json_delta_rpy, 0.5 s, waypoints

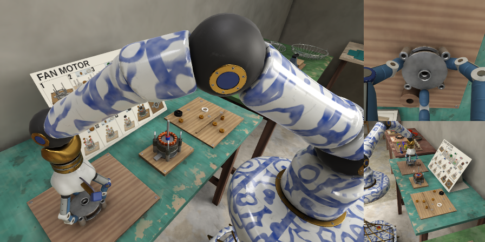R 424 434 33, 1 0 -100, 30 95 0, 67, tips 0 -45 146, 39 23 146, -29 17 137. Base. Camera 65 449 542, 58 -54 -62, -63 -77 8

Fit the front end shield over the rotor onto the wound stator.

{"arm": {"position": {"x": 9.3, "y": -67.2, "z": 61.8}, "rotation": {"roll": 0.2, "pitch": 0.0, "yaw": -0.5}, "grip": 0.36, "thumb": {"thumb_x": 0.0, "thumb_y": 6.5, "thumb_z": -1.0}, "index": {"index_x": -8.5, "index_y": -5.5, "index_z": -1.0}, "middle": {"middle_x": 6.5, "middle_y": -3.5, "middle_z": -1.9}}, "base": {"forward": -0.1, "left": 0.0, "turn_left": 0.0}}
